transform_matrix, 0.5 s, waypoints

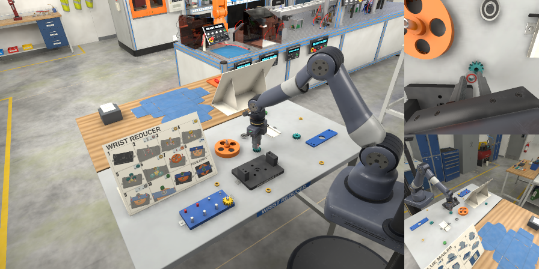R 550 -16 51, -1 -1 -100, -3 -100 1, 26. Base. Camera 53 927 834, 55 -62 -56, -78 -63 -8
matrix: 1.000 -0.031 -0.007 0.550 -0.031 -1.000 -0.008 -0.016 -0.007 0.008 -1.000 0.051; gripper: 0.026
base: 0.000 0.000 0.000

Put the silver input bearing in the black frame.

matrix: 0.997 -0.075 -0.002 0.494 -0.075 -0.997 -0.006 0.089 -0.002 0.006 -1.000 0.060; gripper: 0.000
